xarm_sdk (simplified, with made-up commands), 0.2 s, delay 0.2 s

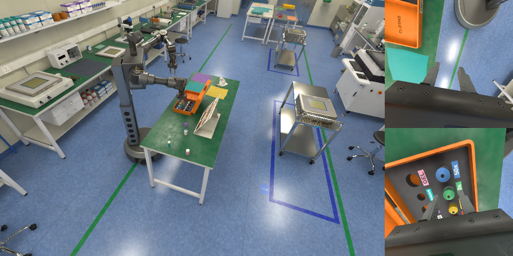R 499 -59 71, 0 0 -100, -88 48 0, 44. L 431 299 263, 0 0 -100, -88 47 0, 44. Base. Camera 287 -1807 1377, 15 71 -69, 99 -15 5
right.set_servo_cartesian([498.8, -59.2, 71.1, -179.9, -0.2, -118.4])
right.set_gripper_position(344)
left.set_servo_cartesian([430.6, 299.2, 262.6, -179.8, 0.1, -118.0])
left.set_gripper_position(343)
base.move(0.0, 0.0, 0.0)

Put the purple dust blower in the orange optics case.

right.set_servo_cartesian([494.0, -88.1, 130.6, -179.9, -0.2, -118.4])
left.set_servo_cartesian([430.5, 299.1, 262.8, -179.7, 0.2, -118.0])
